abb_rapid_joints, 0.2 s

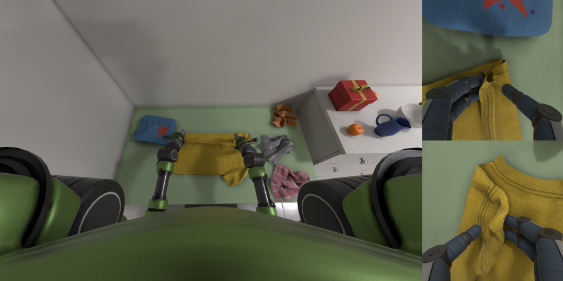R joints -6 -26 117 25 -26 140, 459 -167 816, 50 0 -87, -78 -43 -45, 31, tips 0 -25 146, 12 24 146, -12 23 147. L joints -4 -22 114 19 -25 149, 487 183 812, 49 1 -87, 82 -33 46, 26, tips 0 22 145, 12 -21 147, -12 -21 147. Torso joints 619. Base. Head 0 64. Camera 93 0 1603, 43 0 -90, 0 -100 0
T_ROB_R: MoveAbsJ [-6.1,-25.9,117.5,24.7,-26.1,140.1], vmax, fine, tool0;
T_ROB_R: g_MoveTo 31.1;
T_ROB_R: Set_thumb [0.0,-25.0,145.6];
T_ROB_R: Set_index [11.5,23.5,146.4];
T_ROB_R: Set_middle [-11.5,23.0,146.7];
T_ROB_L: MoveAbsJ [-4.0,-21.9,113.9,19.3,-25.1,148.6], vmax, fine, tool0;
T_ROB_L: g_MoveTo 25.7;
T_ROB_L: Set_thumb [0.0,22.0,145.4];
T_ROB_L: Set_index [11.5,-20.7,146.6];
T_ROB_L: Set_middle [-11.5,-20.7,146.8];
Set_torso [618.8];
Set_base [0.0,0.0,0.0];
Set_head [0.1,64.2];

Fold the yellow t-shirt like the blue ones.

T_ROB_R: MoveAbsJ [-6.2,-26.2,118.1,24.3,-26.4,140.5], vmax, fine, tool0;
T_ROB_R: g_MoveTo 30.5;
T_ROB_R: Set_thumb [0.0,-24.2,145.3];
T_ROB_R: Set_index [11.5,23.2,146.1];
T_ROB_R: Set_middle [-11.5,23.8,146.6];
T_ROB_L: MoveAbsJ [-4.0,-22.1,114.5,19.0,-25.3,148.9], vmax, fine, tool0;
T_ROB_L: g_MoveTo 25.3;
T_ROB_L: Set_thumb [0.0,21.7,145.1];
T_ROB_L: Set_index [11.5,-20.5,146.3];
T_ROB_L: Set_middle [-11.5,-20.5,146.5];
Set_base [0.0,-0.1,0.0];
